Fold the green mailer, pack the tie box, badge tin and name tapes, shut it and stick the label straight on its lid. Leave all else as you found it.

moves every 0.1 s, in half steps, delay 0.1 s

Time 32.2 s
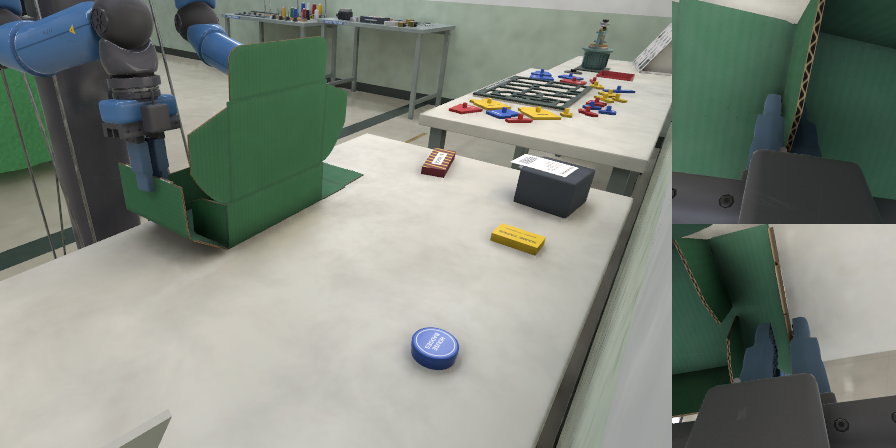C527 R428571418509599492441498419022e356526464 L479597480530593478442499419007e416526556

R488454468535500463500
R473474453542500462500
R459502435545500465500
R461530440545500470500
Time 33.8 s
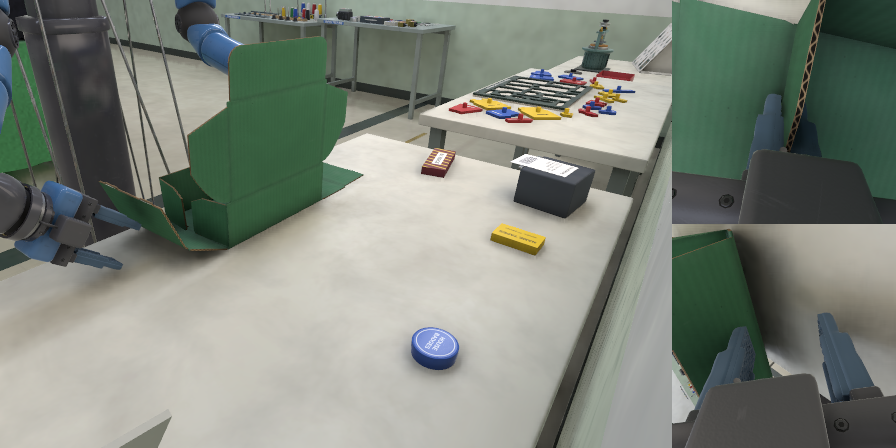C527 R421589405549562561464578450052e366521438 L479597480530593478442499419007e416525556

R553496575517496492500
R553488571506498496500
R536478550506500496500
R521472527509500495500
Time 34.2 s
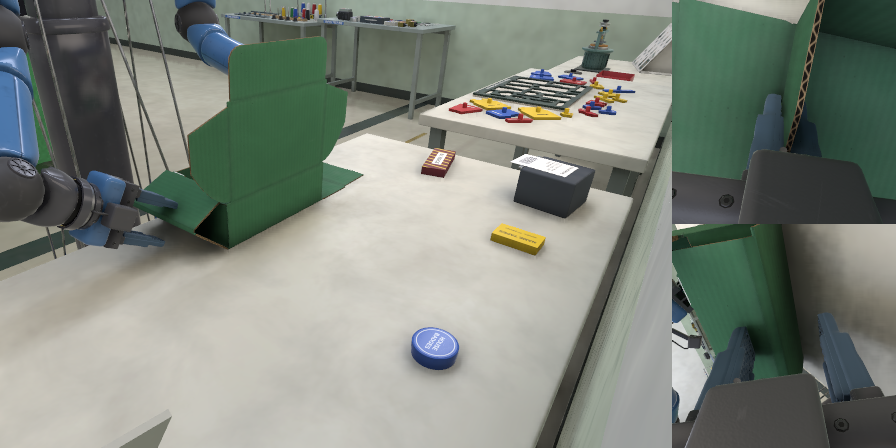C527 R432586421551552568469585458052e367522443 L479597480530593478442499419007e416525556

R515470520507500494500
R519472522503500497504
R522474528496500505500
R525478531485500513510
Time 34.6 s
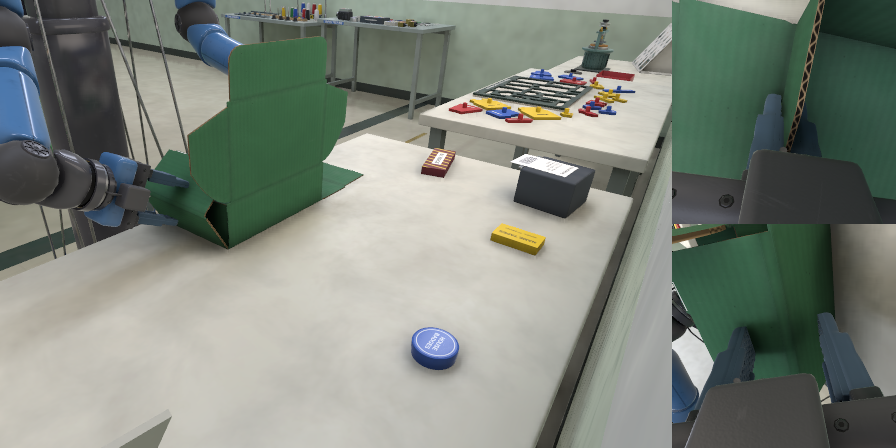C527 R435580426552548570471588461052e366524448 L479597480530593478442499419007e416525556

R528486535474500519500
R530492536467500524513
R527502528462500529500
R521510516460500530497
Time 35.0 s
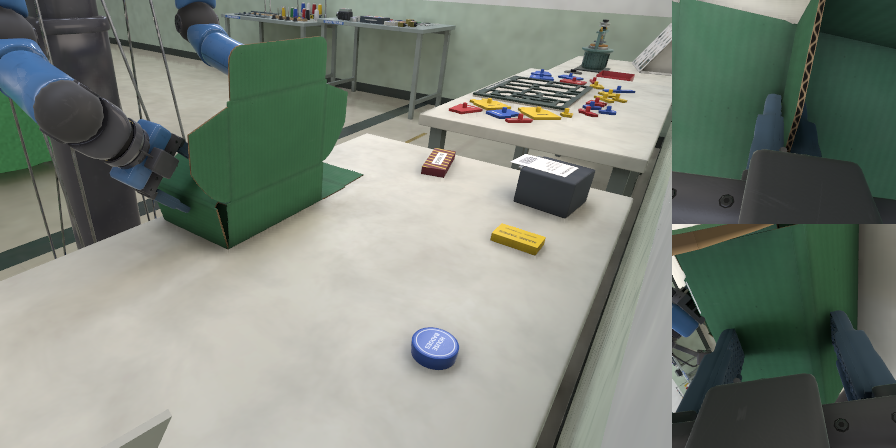C527 R441577434542570557458571444070e362525457 L479597480530593478442499419007e416525556

R516516509457500531500
R511522505456500533495
R505526503456500533500
R504530500460500530500
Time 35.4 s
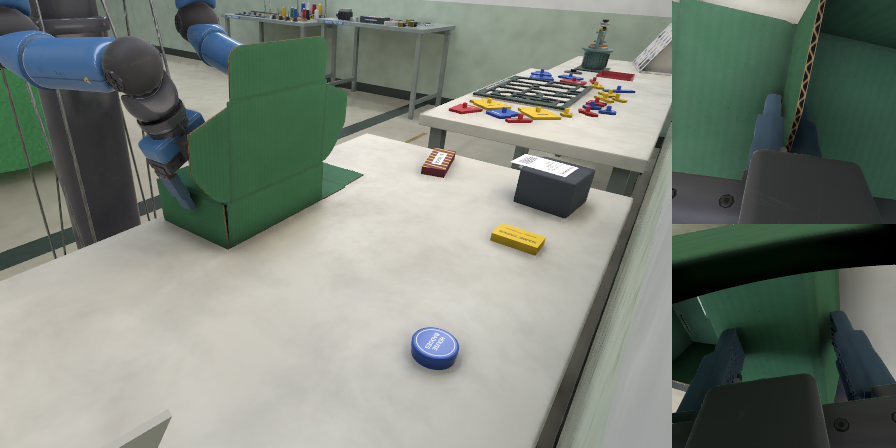C527 R443581436522593530445537425066e362525460 L479597480530593478442499419007e416525556

R501536498469500525495
R500540496476500520485
R498542495481500513500
R498542495487500509490
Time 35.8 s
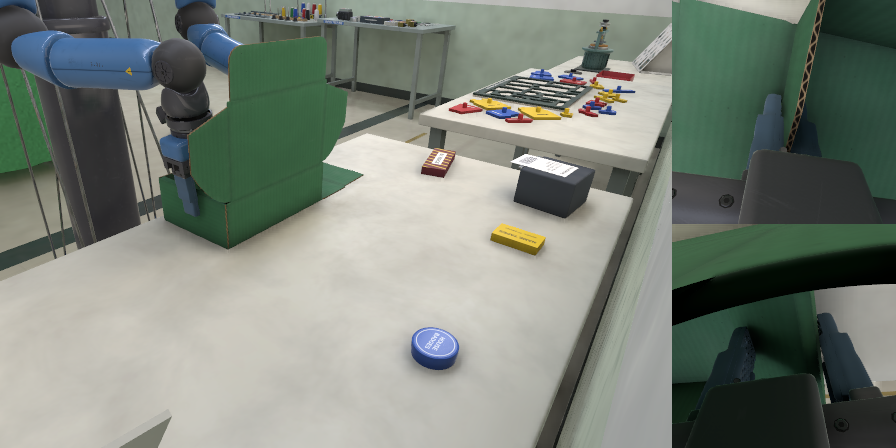C527 R443588435505600506441508420051e366525460 L479597480530593478442499419007e416525556

R496540494492500507490
R498538495492500503490
R501524489482500492490
R504510486471500478490
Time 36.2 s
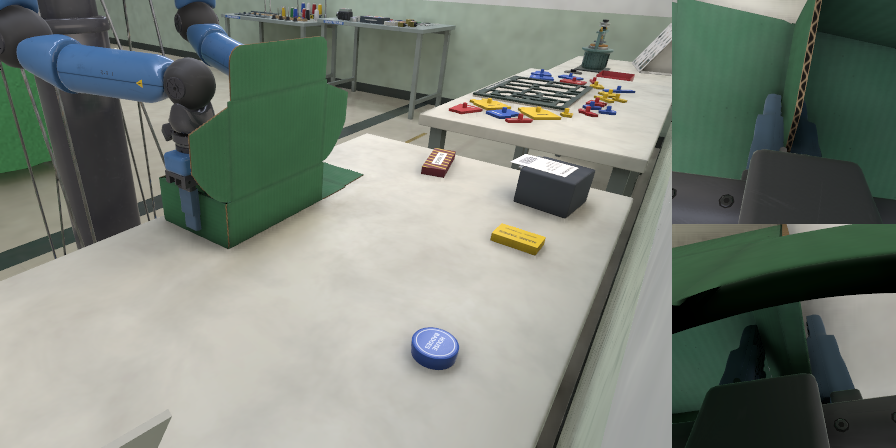C527 R442595433502600497440498420034e367525460 L479597480529593478442499419007e416525556

R507502481465502475490
R505500476465504480490
R503500479471504487490
R499502484479504493490
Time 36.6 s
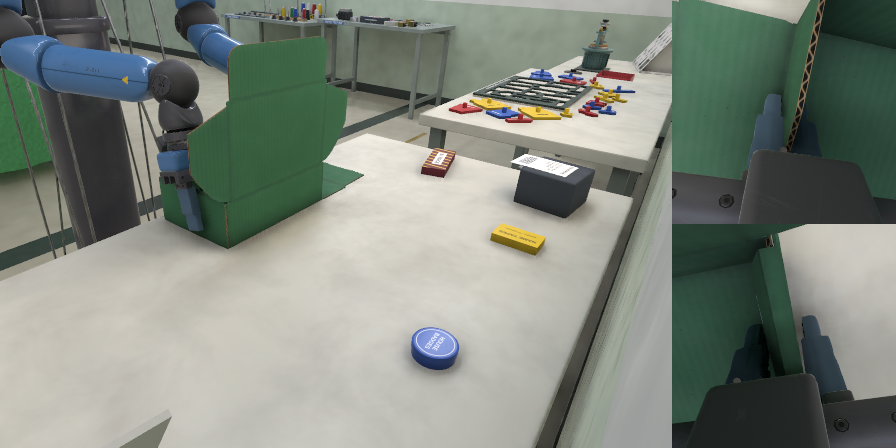C527 R443594430518595477439493421027e358526464 L479597480529593478442499419007e416526556

R499504488488502497490
R501506494493502501490
R502506496495502502490
R501506498496502500491
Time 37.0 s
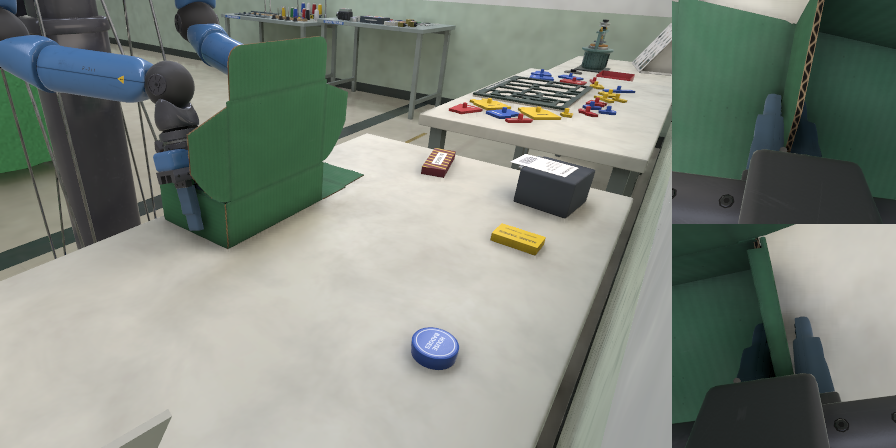C527 R443594428521594472439490422017e355526465 L479597480529593478441499419007e416525556

R501508498495504502492
R501508498495504502492
R501508498495504502492
R501512498495504502507 L503512499499500497507
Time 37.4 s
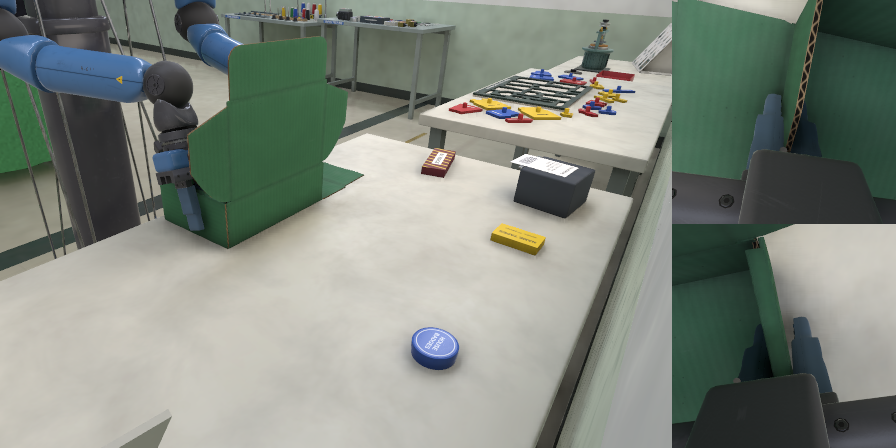C527 R443594428522594473439491421016e355526465 L479597480529593478441499419007e416525556

R501522498
R501530498494504504500
R501534498494504504507
R501526498497502503507 L502512501499500497523
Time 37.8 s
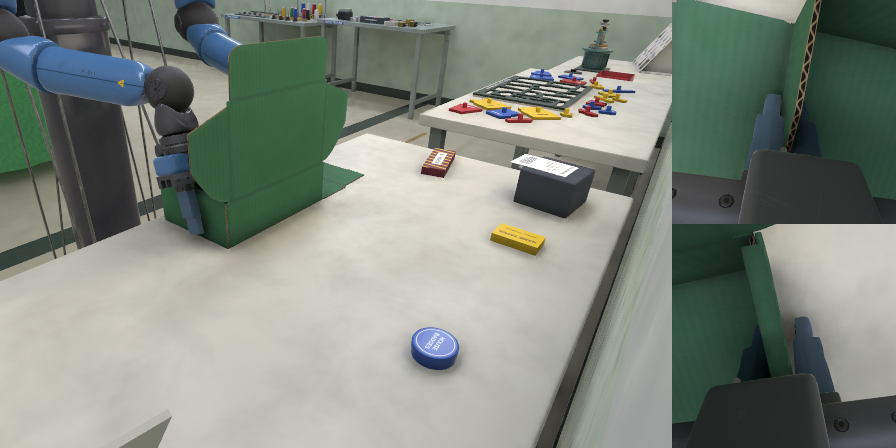C527 R443596428522593471438490422018e355526465 L479597480529593478441499419007e416525556

R501524498
R501524498
hold
R501524498497502503510
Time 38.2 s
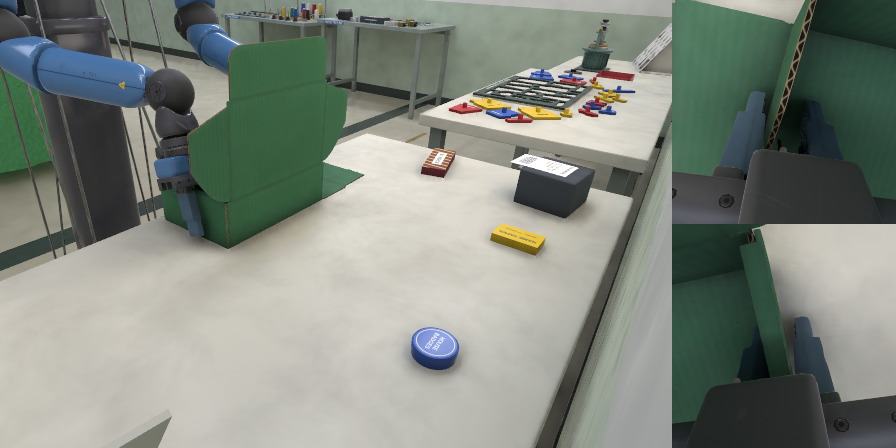C527 R443596428521594472438490422018e355526465 L479597480530593478441499419030e416525556

R501526498 L502510501
R502526496
R502528496
R502530496
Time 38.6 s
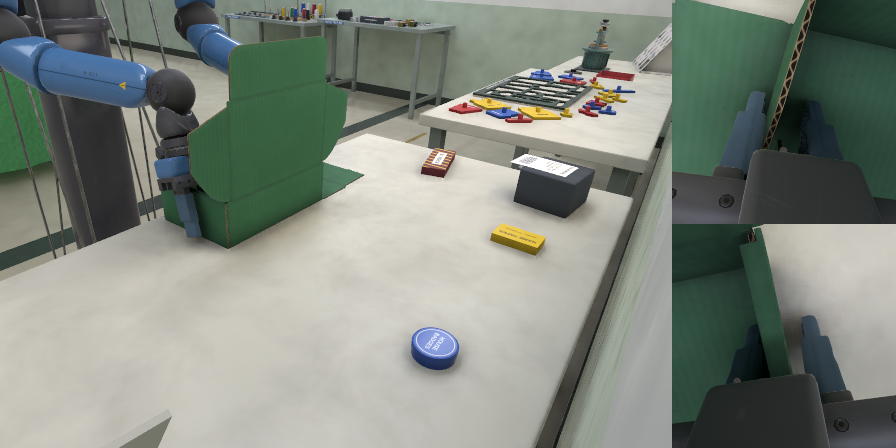C527 R443597428520594472438490422028e356526465 L479597480530593478441499419030e416525556

hold
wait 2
R504522500506498492481 L501476503505500504504
R507516503513494486500 L501440503508500510500
R504514500509496489500 L508406497508502512500
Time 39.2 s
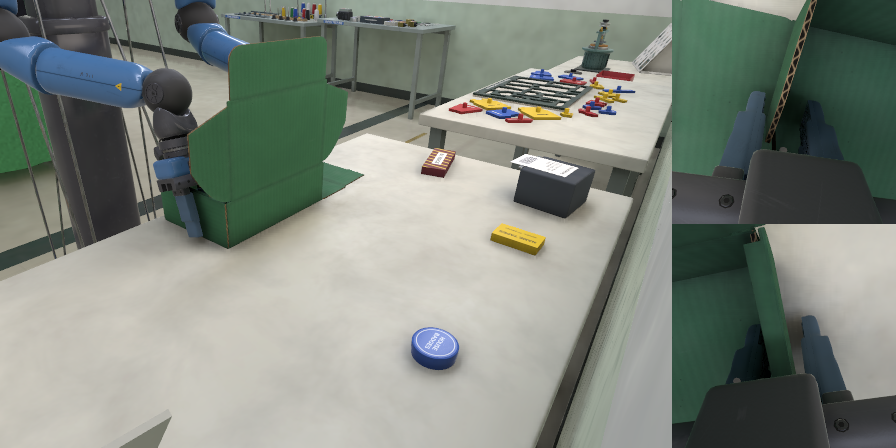C527 R443597429524594477440496420028e355526465 L478593481527594480441500419030e417526556

L509398504510502516530
L522424534509502524500
L541462565504502530500
L551496585501504531500
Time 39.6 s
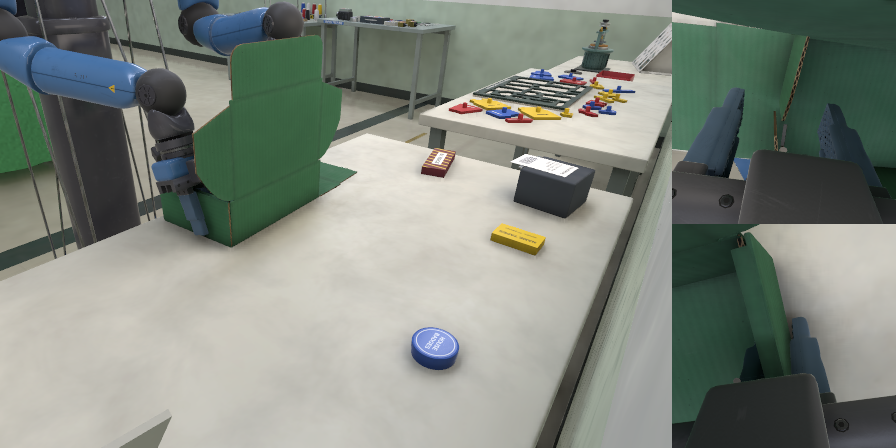C527 R444596429527594480441500419014e354526465 L482575486512598485440495420060e419526552

R498516495498500499494 L555520591499504530500
R498516495498502499504 L555542587497502525500
R496516494498502499500 L550556578498500519500
L539562558
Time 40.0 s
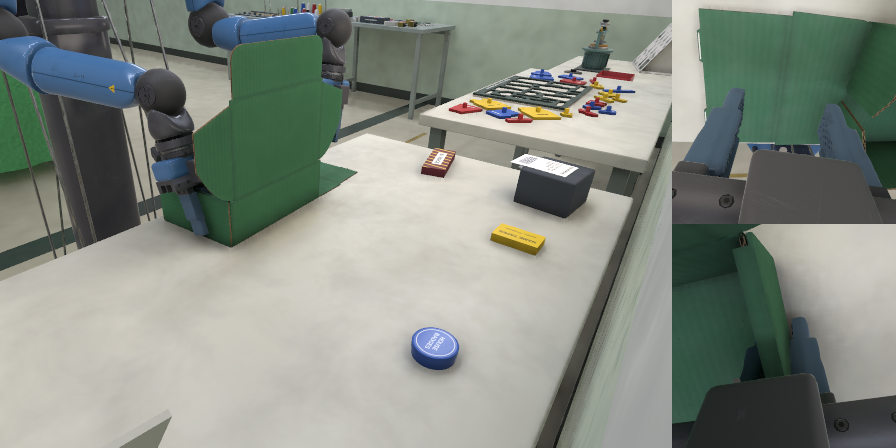C527 R444596429527594480441500419014e354526465 L493581506490598483441481422060e425526548

L528558535
L515534516503500499500
L505512504
hold
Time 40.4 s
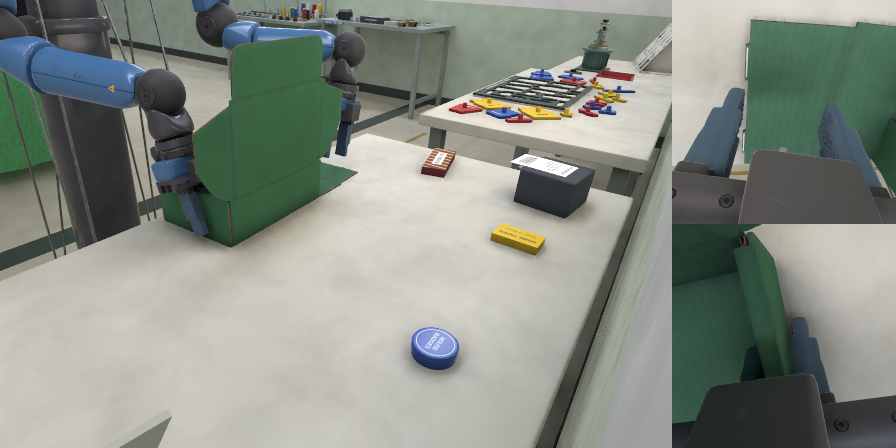C527 R444596429527594480441500419014e354526465 L498590513488598483442479421060e430525548

L501500498
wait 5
L502500496
hold
hold
hold
R498516495502502496500 L489520510500496500500
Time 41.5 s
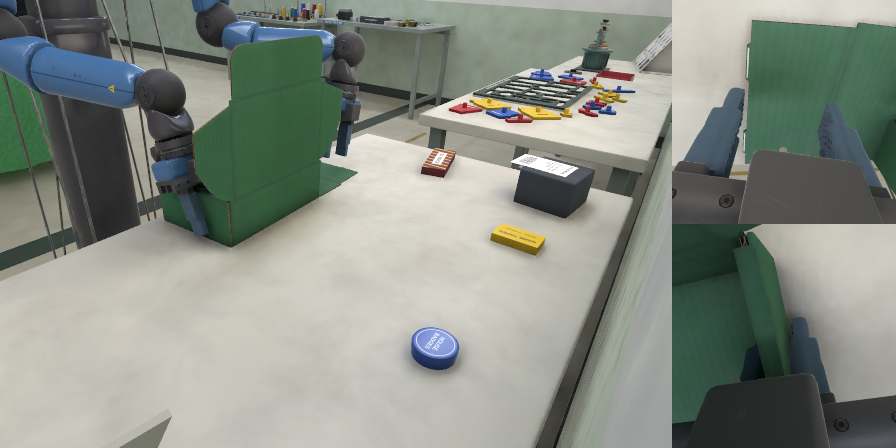C527 R444596429527594480441500419014e354526465 L498590513488598484442480421060e430525548

R498516495505502494500 L477536520500492500500
R496516494504502495500 L480530510
R498516495502502496500 L491516496502498501500
L494510489
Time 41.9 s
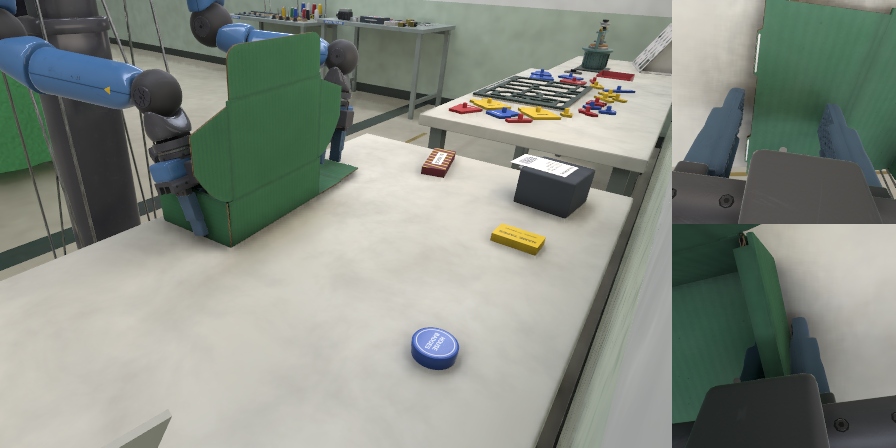C527 R444596429529594483441503419014e353526465 L494595515489598483444480419060e426526549

L495502487
R498516495496502500500 L494486489
R498516495492502503500 L494472489
L490462482503500499500
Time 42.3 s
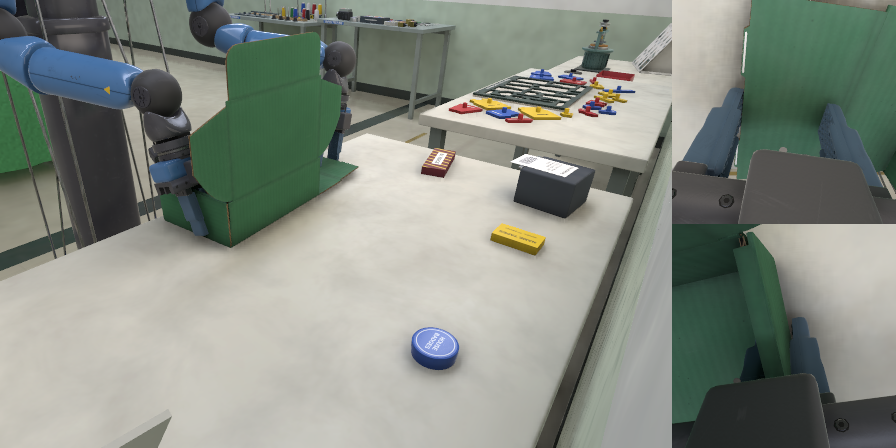C527 R444596429529594482441502419014e353526465 L493595513489598484445480419061e425526549

L485456475503500499491
L479458468503500497500
L477464465509500495473
L474482461512500492500
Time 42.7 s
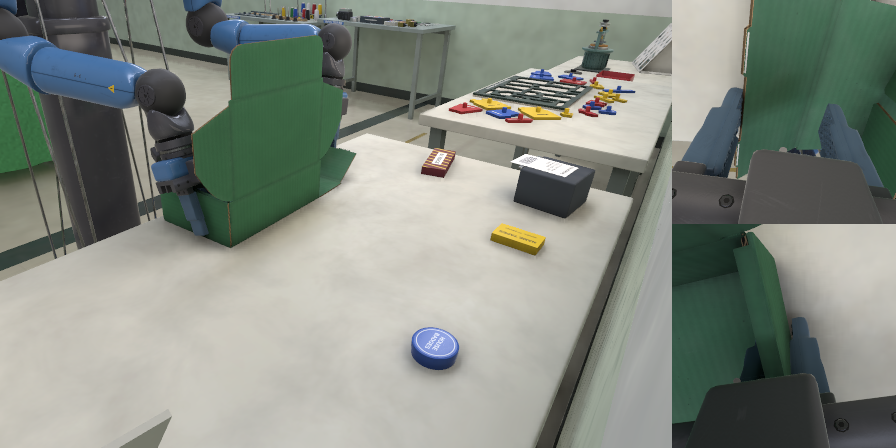C527 R444596429527594480441500419014e354526465 L491586510491599486445484418057e423526550

L477500463517500488470
L487512476518500489500
L498518490516500490478
L502514496
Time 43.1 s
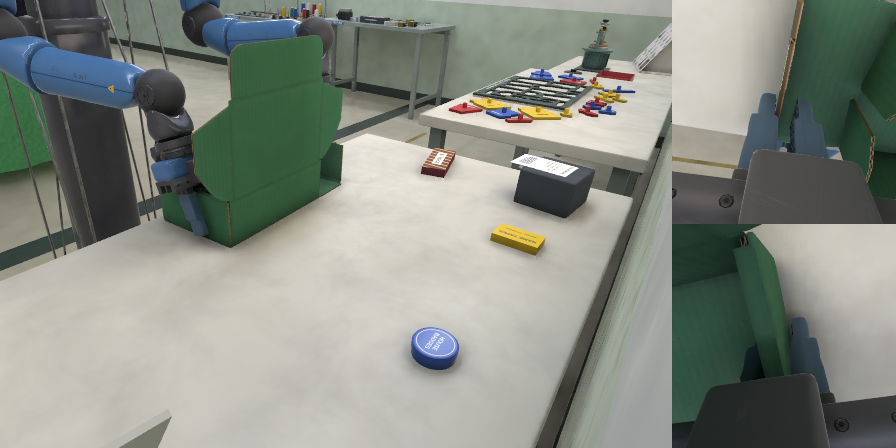C527 R444596429528594480441500419014e354526465 L486584503499600499444499417012e422526550

L502514496503500499500
L503512499
L503510499
L500498496502500496500
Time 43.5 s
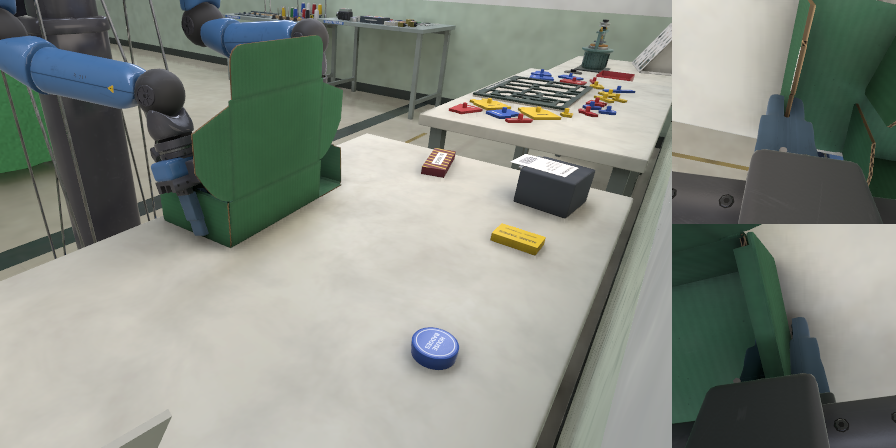C527 R444596429528594480441500419014e354526465 L486584503503600503444504417002e422526550

L499482493504500491500
R497516497498502499500 L495464487502500486500
L490454480499502482500
L484452473498502481500
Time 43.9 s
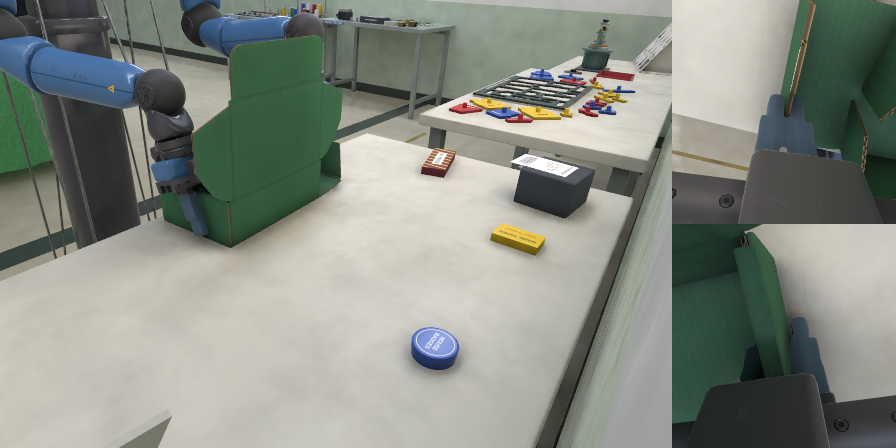C527 R444596429527594480441500419014e354526465 L485580502507600506444509418003e421526550

L481452469494502484500
L478458466492502488500
L476468462491502491500
L476478462490502493500
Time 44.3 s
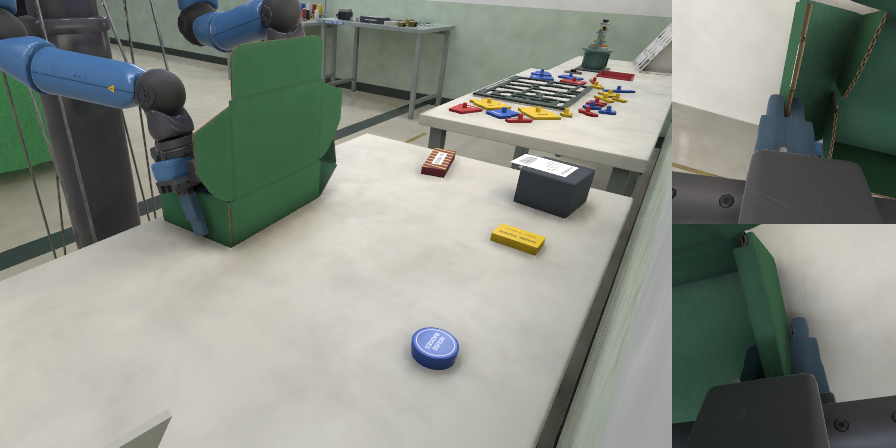C527 R444596429528594480442500419014e354526465 L481570496520598505445515418003e419526553

L479488468489502495500
L496504494490502502500
L515520520493502510540
L524534533495500515540
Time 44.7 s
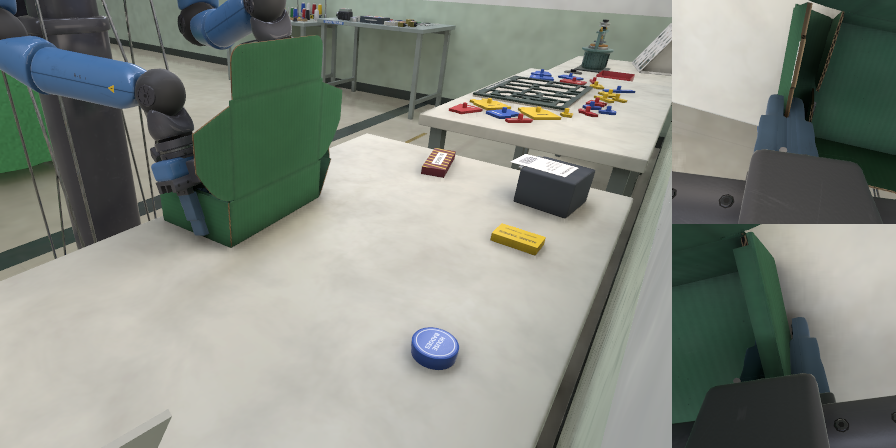C527 R444596429528594480442500419014e354526465 L479566492524597501445514418003e418526553

L525538536493500519540
L522522530488500521540
L520498523481500522540
L522468519467500520534
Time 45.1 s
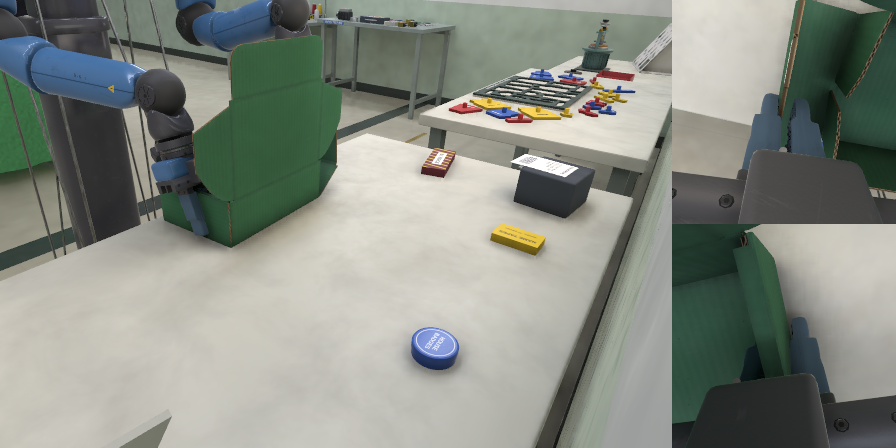C527 R444596429528594480442500419014e354526465 L483571500512599496444503417018e417526553

L526452521455498521500
L535474538453498527500
L547502557455500530500
L544528558457502531500
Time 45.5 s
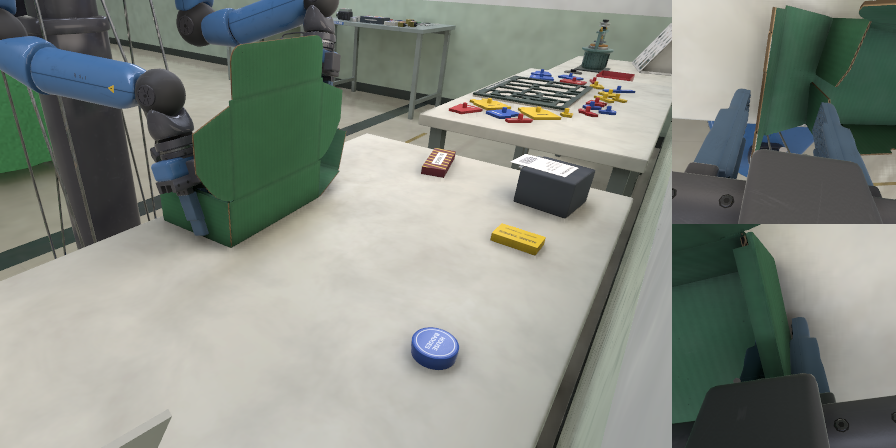C527 R444596429528594480441500419014e354526465 L489564506495594466447468421052e419526551

L529558538464504530500
L517580521471504530500
L502582501476506529500
L489578482479510528500
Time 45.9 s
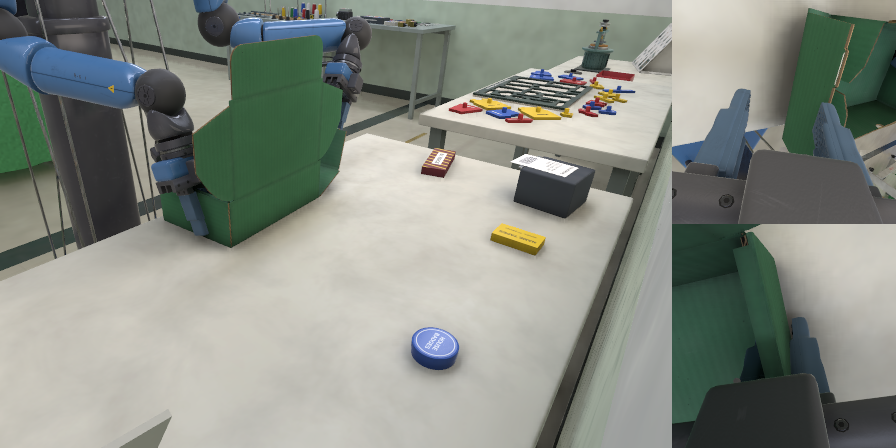C527 R444596429528594480441500419014e354526465 L496576515473576441457436437052e432525551

L485564475485508524500
L491534485492504512500
hold
L498502499
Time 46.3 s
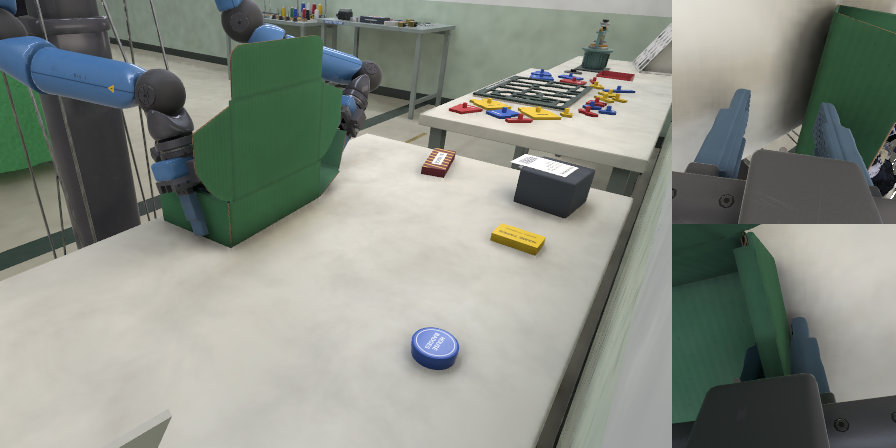C527 R444596429528594480441500419014e353526465 L494589512459562433465422449052e444522551

hold
hold
L478500466491502509500
L454500433483506518500
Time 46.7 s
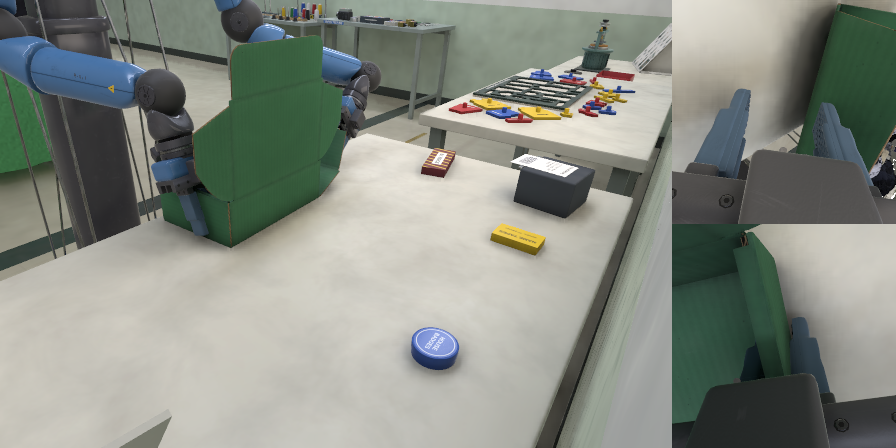C527 R444596429528594480441500419014e354526465 L494589512459562433465422448052e444523551

L447496423488504512500
L452488427496500505500
L464478448496500505500
L480470471493500506500
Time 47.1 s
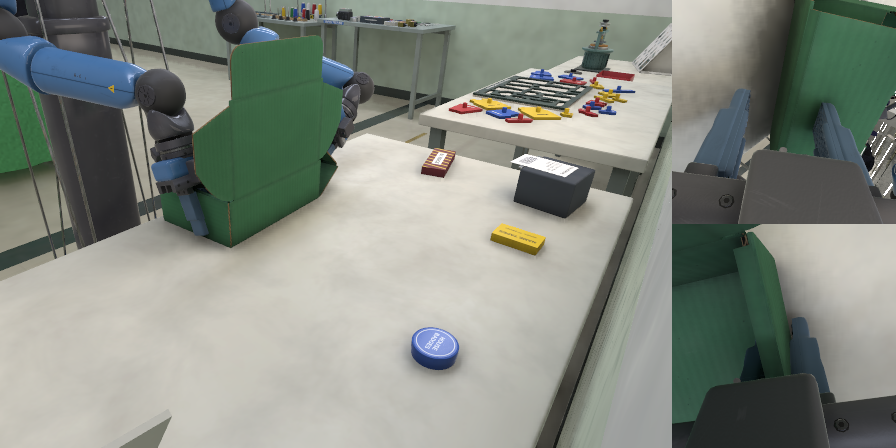C527 R444596429528594480441500419014e354526465 L484587497453553429471415456052e439524548

L486470478493500506500
L485472475497500503504
L481474469506500496500
L477478463516500490510
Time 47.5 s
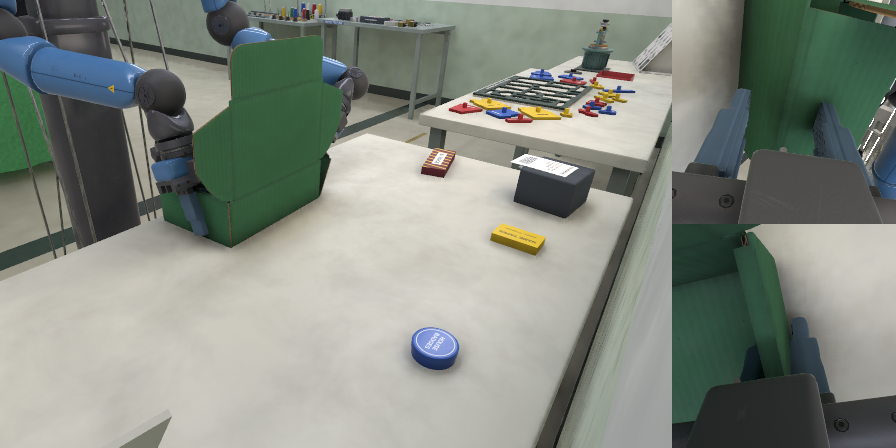C527 R444596429528594480441500419014e354526465 L480580491451548427474412460052e435524548

L476486460525502483500
L476492460534502478510
L483502466539500474500
L490510473542500471500
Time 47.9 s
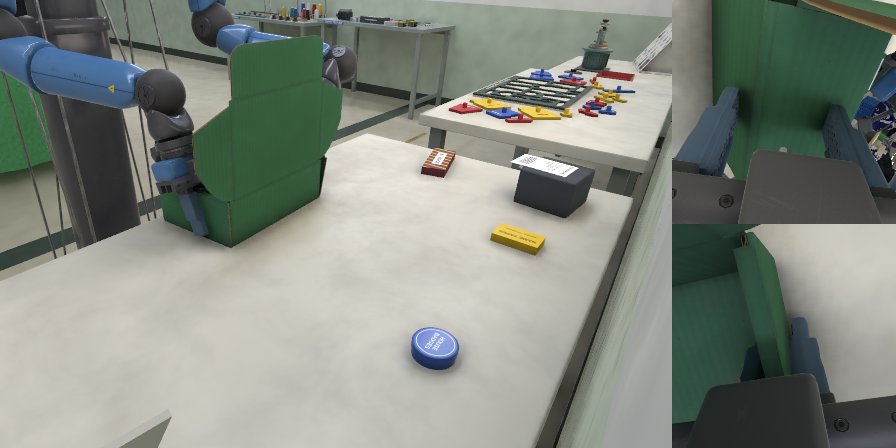C527 R444596429528594480441500419014e354526465 L474577483457566439463425445070e426525549

L497516483546500468500
L499522488546500468495
L499528493543500469500
L500532496539500472490
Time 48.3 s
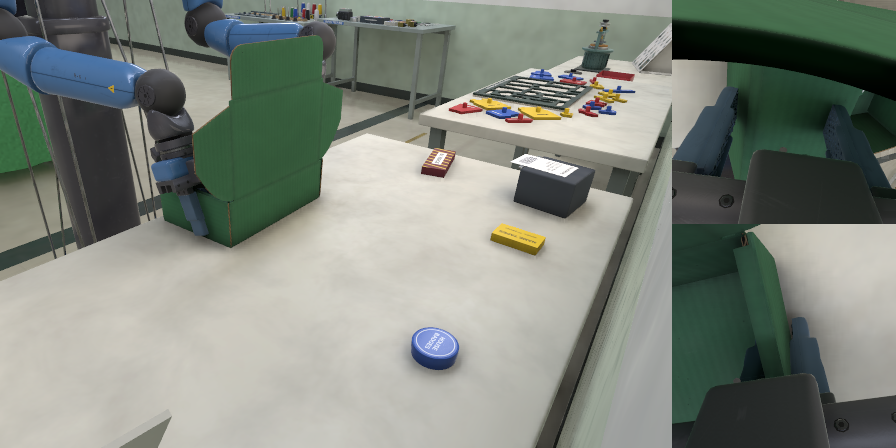C527 R444596429528594480441500419014e354526465 L472580480476591466449458425070e423526548

L501536498534500478500
L503540499527500484490
L505540503519500487500
L505540504514500489490
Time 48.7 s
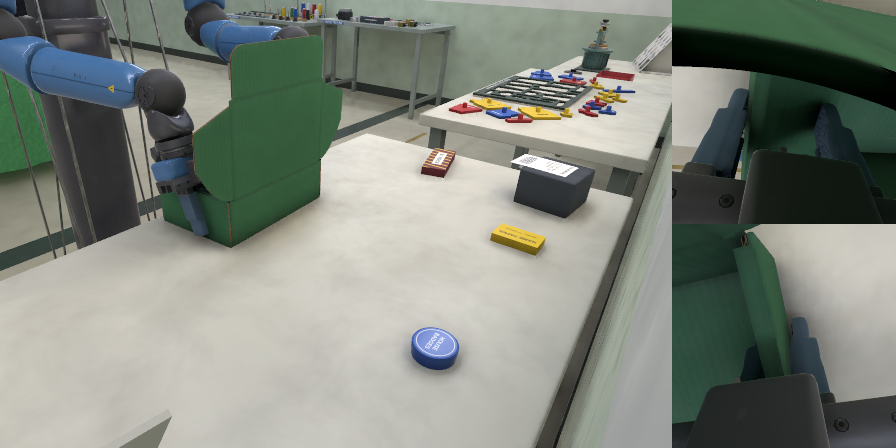C527 R444596429528594480441500419014e354526465 L472587479494599491444489418051e425525545

L506540507510500493500
L505536504504500495490
L512522503498500479500
L516508499490498465490
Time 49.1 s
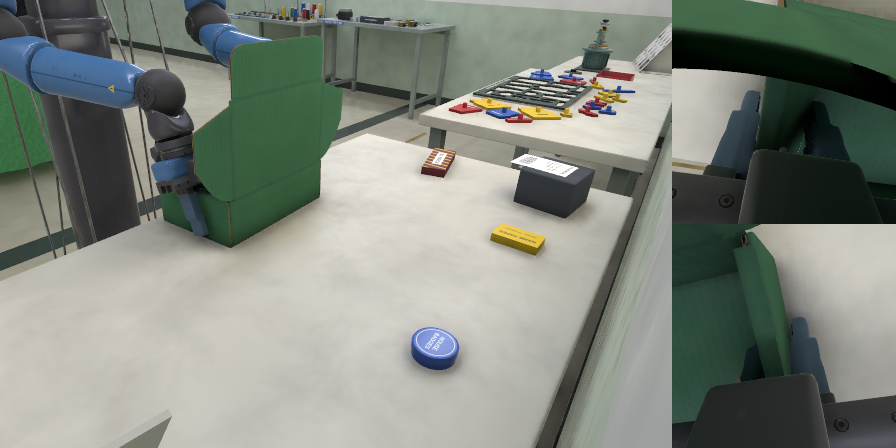C527 R444596429527594480441500419014e354526465 L474594481501600499444500417035e425525544

L522500499487498461490
L525498503490496460490
L520500505495496469490
L515504507500496480471
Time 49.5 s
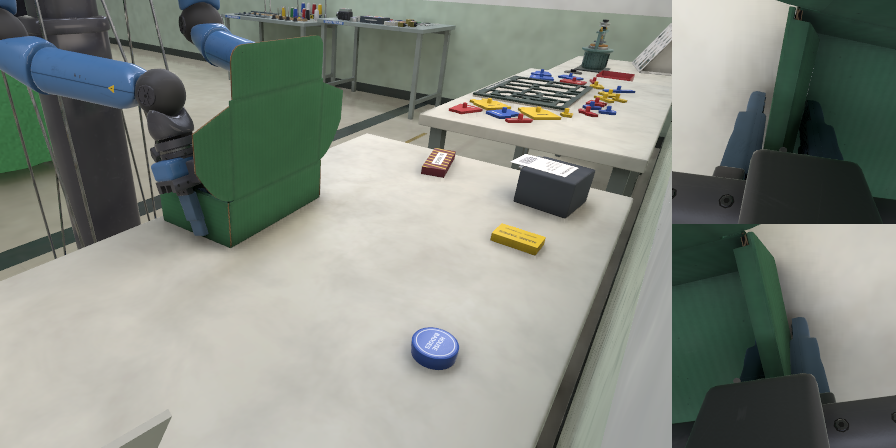C527 R444596429527594480441500419014e354526465 L478594481526596491446506416029e419526552

L513504506
L509504504503498495500
hold
L504506500
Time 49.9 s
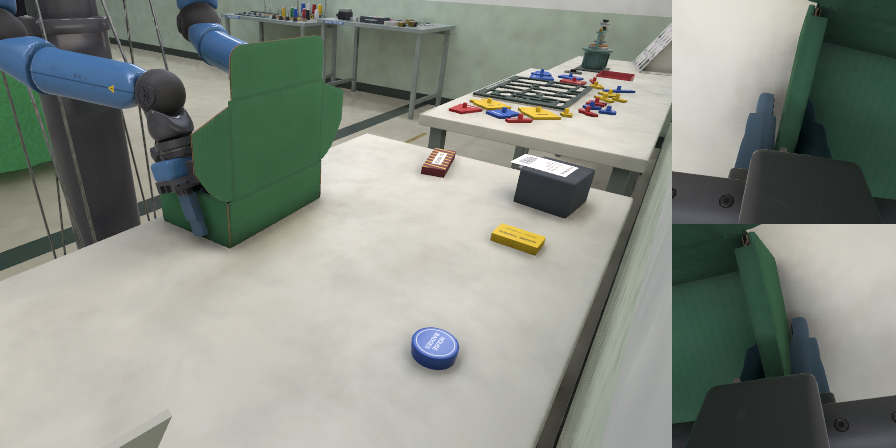C527 R444596429527594480441500419014e354526465 L479594482533594489447509416017e418526555

hold
hold
R499516497499502497507 L504516500504496495507
L504524502
